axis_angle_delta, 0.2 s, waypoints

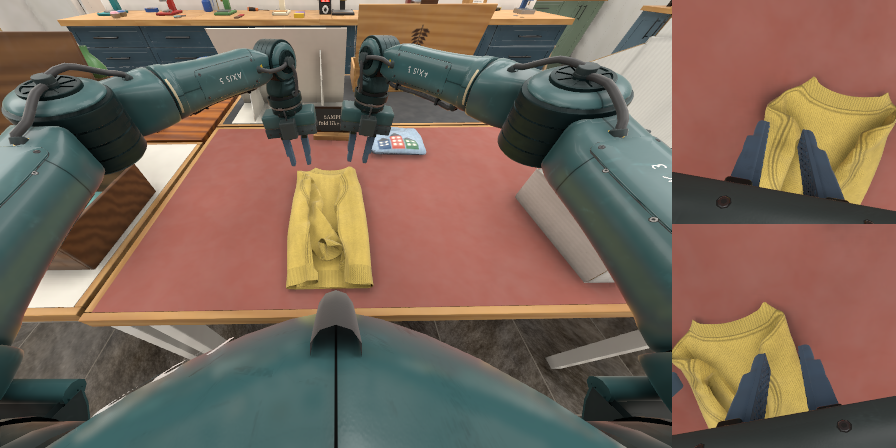R 611 -55 67, 0 12 -99, 0 -99 -12, 28. L 603 89 63, 0 -11 -99, 2 -99 11, 29. Base. Head 0 49. Camera 107 0 381, 66 0 -75, 0 -100 0

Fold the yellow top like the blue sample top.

right position: 0.4 0.4 -1.9; rotation: -1.00 0.00 0.00 1.0
left position: 0.2 0.1 -1.8; rotation: 1.00 0.00 0.00 1.0
